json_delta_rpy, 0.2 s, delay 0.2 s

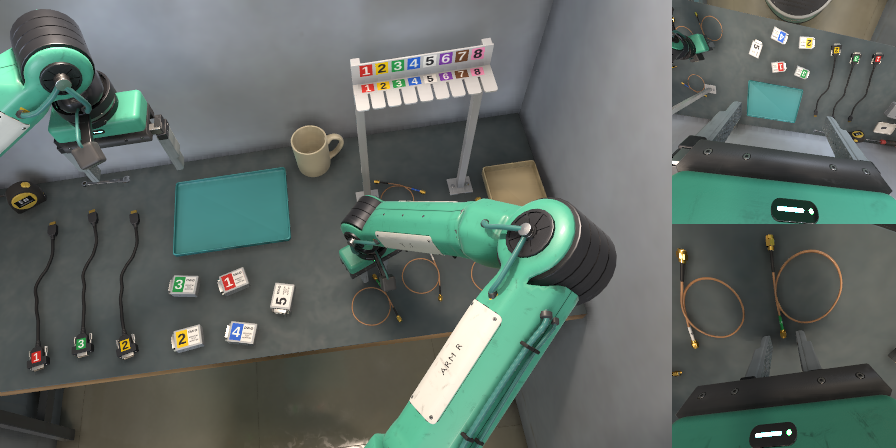R 533 -319 25, 0 -1 -100, -40 92 0, 32. L 561 -5 445, 0 0 -100, 0 100 0, 110. Camera 97 -298 1046, 48 4 -88, -11 -99 -10

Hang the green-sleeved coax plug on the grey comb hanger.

{"right": {"position": {"x": -0.3, "y": -0.4, "z": -1.1}, "grip": 0.23}}
